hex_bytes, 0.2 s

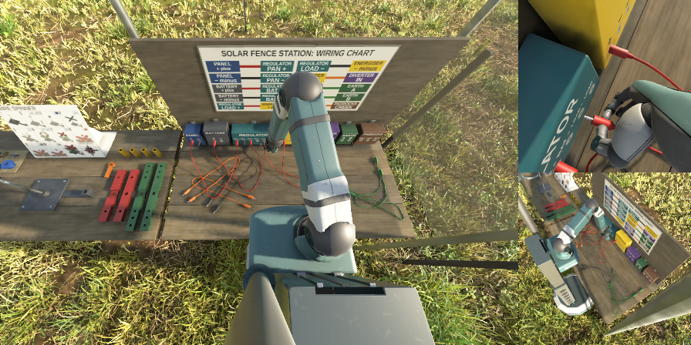R 23 833 574, -64 64 43, 71 71 0, 2, tips 18 35 106, 20 58 108, 7 46 62. Base. Head 0 64. Camera 899, 0 90 44, 100 0 0

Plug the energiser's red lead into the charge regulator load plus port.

8067FC8107B77DA892FFF800800800800800800800800800800800800800800
